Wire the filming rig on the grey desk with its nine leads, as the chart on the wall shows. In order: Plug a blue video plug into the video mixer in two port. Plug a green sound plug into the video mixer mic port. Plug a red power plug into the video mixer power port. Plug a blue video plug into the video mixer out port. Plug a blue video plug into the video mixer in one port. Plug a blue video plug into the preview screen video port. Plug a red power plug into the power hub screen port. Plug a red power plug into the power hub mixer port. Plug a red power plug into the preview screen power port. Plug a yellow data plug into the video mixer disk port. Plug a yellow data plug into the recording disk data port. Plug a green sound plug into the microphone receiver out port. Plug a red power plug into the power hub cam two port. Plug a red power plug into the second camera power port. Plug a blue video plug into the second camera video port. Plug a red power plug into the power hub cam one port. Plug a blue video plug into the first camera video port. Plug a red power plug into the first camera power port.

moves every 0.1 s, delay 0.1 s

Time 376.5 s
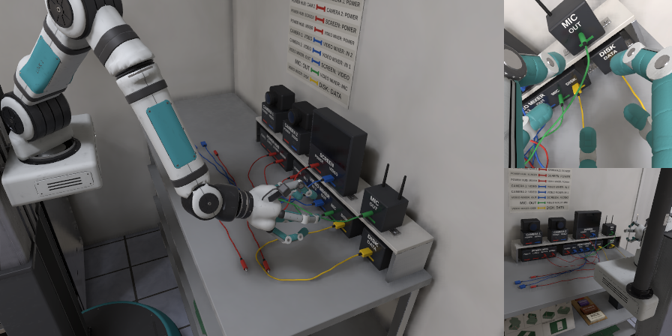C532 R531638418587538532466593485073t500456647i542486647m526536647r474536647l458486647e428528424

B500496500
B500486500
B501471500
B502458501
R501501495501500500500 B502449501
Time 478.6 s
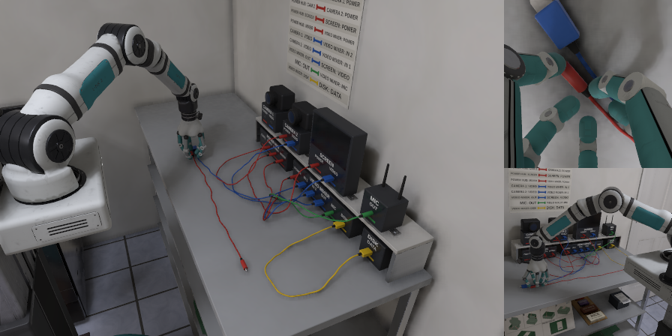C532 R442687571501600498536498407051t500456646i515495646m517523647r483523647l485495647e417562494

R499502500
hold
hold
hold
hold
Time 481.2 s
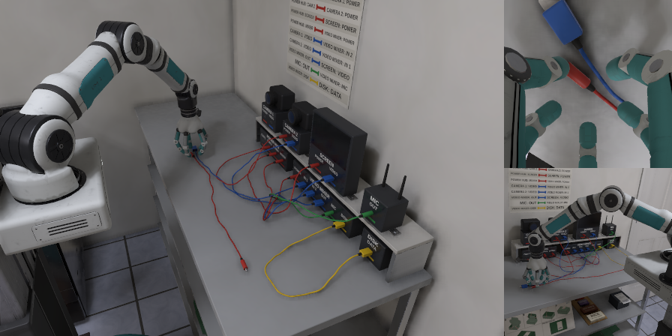C532 R442682571501600497540497408064t500459647i539488646m523532647r477531647l464488647e416561494

R502484495504491502500t500498500m502503500
R501490497503495501500
hold
hold
hold
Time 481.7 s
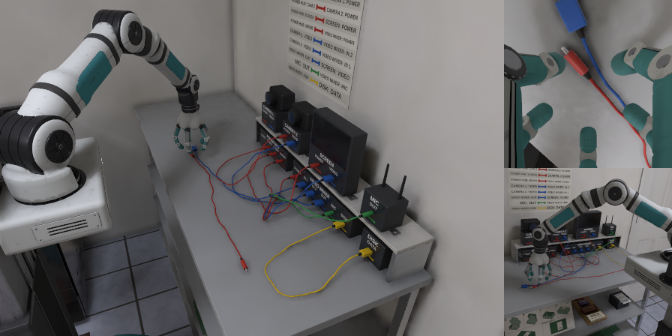C532 R443677570499600502549503413072t500456647i542487646m526536647r474536647l458486647e417553491

Ri489503501m493491500r506491500l511504500
R500498498i492502502l508503502
Ri492502502m493491500r507491500l508503502
Ri492503502m495493500r505493500l508503502
Ri492503502l509503501
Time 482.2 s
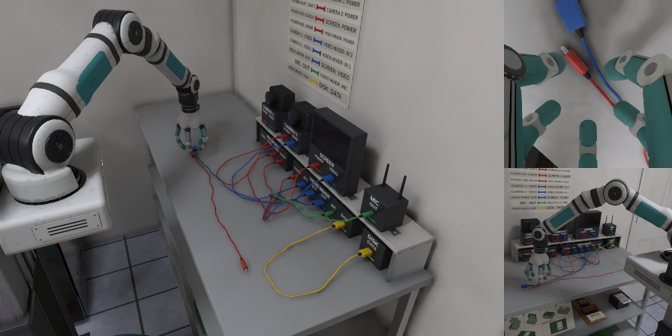C532 R443677570499600502549502413057t500456647i534489649m519527647r481527647l467489649e417553490

R499499499i490503500l511503499
Ri488504498l513504497
Ri488504497l511503497
Rl507502498
hold
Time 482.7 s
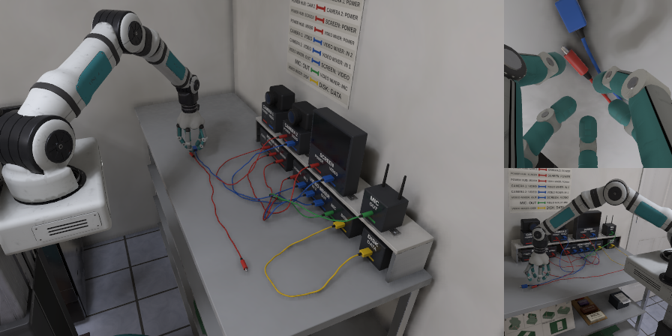C532 R443677570499600502549502413051t500456647i518494648m516523647r483523647l483494647e417553491

hold
R499506499499498500500
R499514499497497499500
R499518499497498498500
R499516499498498499500
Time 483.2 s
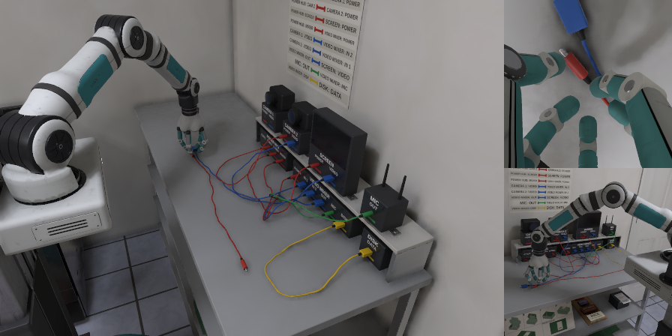C532 R443682570500600499551499414051t500456647i516495647m516523647r483523647l485495647e417557492

R499512498
R500508499
R499506499500500499500
R499505499
R499502499500500500500
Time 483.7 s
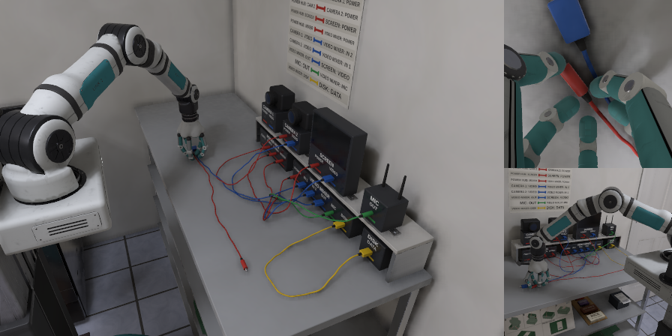C532 R442688571501600498553498415052t500456647i516495647m516523647r483523647l485495647e417562494

hold
hold
R500500499499500499500
R499500499498500499500
hold
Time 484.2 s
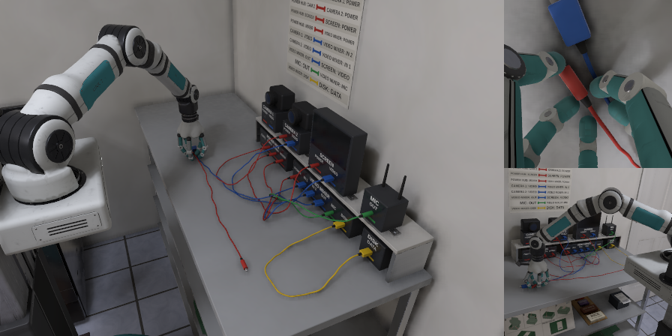C532 R442688571502600497553497415052t500455647i516495647m516523647r483523647l485495647e417563495

hold
hold
hold
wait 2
Rm496493500r505493500
Rm495493501r505493501
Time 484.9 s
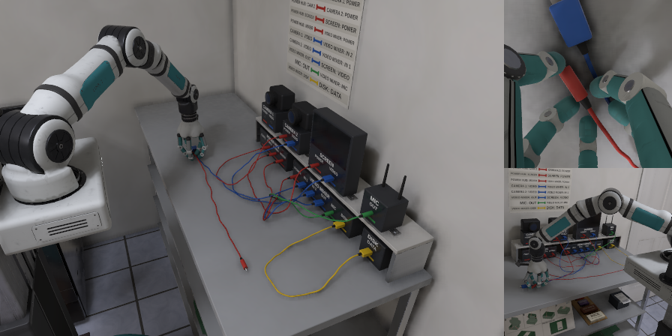C532 R442688571502600497553496415052t500455647i516495647m516523647r483523647l485495647e417563495

Rm495493501r505493501
Rm495493500r505493500
Rm495493500r505493500
Rm495493499r505493499
Rm495493498r505493499
